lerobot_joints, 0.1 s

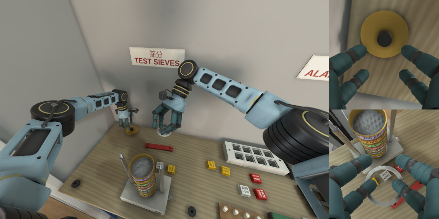R joints 100 0 -88 57 135 -96 4, 412 106 295, -52 32 -79, 52 85 0, 27, tips 19 -22 131, 19 22 131, -19 18 130, -19 -18 130. L joints 93 43 -116 53 107 -73 22, 584 401 70, 0 0 -100, -97 -26 0, 41, tips 18 28 131, 19 -29 131, -19 -28 131, -19 29 131. Torso joints 688. Base. Camera 139 24 601, 77 20 -61, 25 -97 0
{"right_j1.pos": 100.5, "right_j2.pos": -0.4, "right_j3.pos": -87.6, "right_j4.pos": 56.7, "right_j5.pos": 135.4, "right_j6.pos": -96.4, "right_j7.pos": 4.1, "right_grip.pos": 24, "right_thumb_x.pos": 18.7, "right_thumb_y.pos": -21.8, "right_thumb_z.pos": 131.2, "right_index_x.pos": 18.6, "right_index_y.pos": 21.6, "right_index_z.pos": 130.9, "right_middle_x.pos": -18.6, "right_middle_y.pos": 18.2, "right_middle_z.pos": 130.1, "right_ring_x.pos": -18.6, "right_ring_y.pos": -18.3, "right_ring_z.pos": 129.8, "left_j1.pos": 93.2, "left_j2.pos": 43.2, "left_j3.pos": -116.1, "left_j4.pos": 52.7, "left_j5.pos": 106.8, "left_j6.pos": -72.7, "left_j7.pos": 21.6, "left_grip.pos": 37, "left_thumb_x.pos": 18.5, "left_thumb_y.pos": 28.2, "left_thumb_z.pos": 131.3, "left_index_x.pos": 18.6, "left_index_y.pos": -28.9, "left_index_z.pos": 131.4, "left_middle_x.pos": -18.6, "left_middle_y.pos": -28.3, "left_middle_z.pos": 131.0, "left_ring_x.pos": -18.6, "left_ring_y.pos": 28.9, "left_ring_z.pos": 131.2, "t1.pos": 688.0, "forward.pos": 0.0, "left.pos": 0.0, "turn_left.pos": 0.0}

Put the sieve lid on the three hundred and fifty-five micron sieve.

{"right_j1.pos": 103.0, "right_j2.pos": -5.1, "right_j3.pos": -86.0, "right_j4.pos": 56.3, "right_j5.pos": 137.5, "right_j6.pos": -102.0, "right_j7.pos": -0.1, "right_grip.pos": 24, "right_thumb_x.pos": 18.7, "right_thumb_y.pos": -22.0, "right_thumb_z.pos": 131.1, "right_index_x.pos": 18.6, "right_index_y.pos": 21.6, "right_index_z.pos": 130.8, "right_middle_x.pos": -18.6, "right_middle_y.pos": 51.2, "right_middle_z.pos": 131.1, "right_ring_x.pos": -18.6, "right_ring_y.pos": -50.3, "right_ring_z.pos": 131.9, "left_j1.pos": 93.3, "left_j2.pos": 43.3, "left_j3.pos": -116.1, "left_j4.pos": 52.9, "left_j5.pos": 106.8, "left_j6.pos": -72.8, "left_j7.pos": 21.6, "left_grip.pos": 37, "left_thumb_x.pos": 18.5, "left_thumb_y.pos": 29.0, "left_thumb_z.pos": 131.4, "left_index_x.pos": 18.6, "left_index_y.pos": -28.9, "left_index_z.pos": 131.4, "left_middle_x.pos": -18.6, "left_middle_y.pos": -28.6, "left_middle_z.pos": 131.5, "left_ring_x.pos": -18.6, "left_ring_y.pos": 28.7, "left_ring_z.pos": 131.7, "t1.pos": 686.7, "forward.pos": 0.0, "left.pos": 0.0, "turn_left.pos": 0.0}
